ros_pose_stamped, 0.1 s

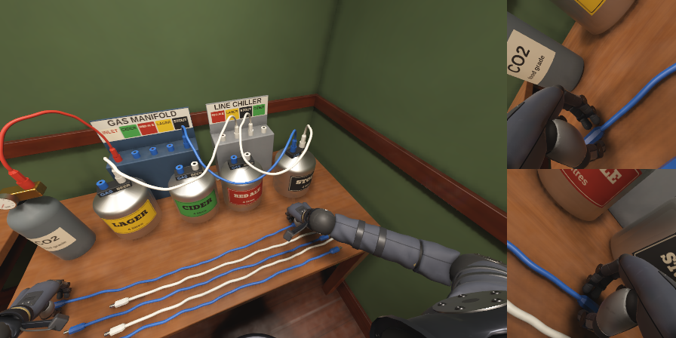R 478 -289 18, 8 -14 -99, 99 15 5, 23, tips 15 28 125, 24 66 125, 7 66 125, -10 40 66, -22 39 60. L 423 486 17, 8 24 -97, -100 4 -8, 23, tips 15 -28 124, 24 -66 125, 6 -65 125, -10 -40 66, -21 -39 59. Base. Camera 130 -22 683, 71 -20 -68, -27 -96 0
right_pose: {position: {x: 0.4783, y: -0.2894, z: 0.0183}, orientation: {x: 0.653, y: 0.753, z: -0.029, w: 0.076}}
right_gripper: {position: 0.0233}
right_thumb: {thumb_x: 0.0149, thumb_y: 0.0276, thumb_z: 0.1246}
right_index: {index_x: 0.0240, index_y: 0.0658, index_z: 0.1254}
right_middle: {middle_x: 0.0065, middle_y: 0.0661, middle_z: 0.1253}
right_ring: {ring_x: -0.0099, ring_y: 0.0400, ring_z: 0.0657}
right_little: {little_x: -0.0215, little_y: 0.0395, little_z: 0.0596}
left_pose: {position: {x: 0.4227, y: 0.4861, z: 0.0174}, orientation: {x: -0.689, y: 0.713, z: 0.057, w: 0.113}}
left_gripper: {position: 0.0228}
left_thumb: {thumb_x: 0.0150, thumb_y: -0.0277, thumb_z: 0.1244}
left_index: {index_x: 0.0235, index_y: -0.0656, index_z: 0.1251}
left_middle: {middle_x: 0.0064, middle_y: -0.0654, middle_z: 0.1248}
left_ring: {ring_x: -0.0100, ring_y: -0.0403, ring_z: 0.0662}
left_little: {little_x: -0.0211, little_y: -0.0394, little_z: 0.0592}
base: {forward: 0.0000, left: 0.0000, turn_left: 0.000}

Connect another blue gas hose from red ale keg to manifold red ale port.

right_pose: {position: {x: 0.4783, y: -0.2894, z: 0.0162}, orientation: {x: 0.653, y: 0.753, z: -0.029, w: 0.076}}
right_gripper: {position: 0.0231}
right_thumb: {thumb_x: 0.0143, thumb_y: 0.0282, thumb_z: 0.1240}
right_index: {index_x: 0.0240, index_y: 0.0657, index_z: 0.1253}
right_middle: {middle_x: 0.0060, middle_y: 0.0664, middle_z: 0.1253}
right_ring: {ring_x: -0.0099, ring_y: 0.0403, ring_z: 0.0655}
right_little: {little_x: -0.0213, little_y: 0.0395, little_z: 0.0597}
left_pose: {position: {x: 0.4228, y: 0.4861, z: 0.0152}, orientation: {x: -0.689, y: 0.713, z: 0.056, w: 0.114}}
left_gripper: {position: 0.0231}
left_thumb: {thumb_x: 0.0152, thumb_y: -0.0278, thumb_z: 0.1244}
left_index: {index_x: 0.0236, index_y: -0.0663, index_z: 0.1253}
left_ring: {ring_x: -0.0100, ring_y: -0.0404, ring_z: 0.0658}
left_little: {little_x: -0.0215, little_y: -0.0395, little_z: 0.0584}
base: {forward: 0.0001, left: 0.0000, turn_left: 0.000}
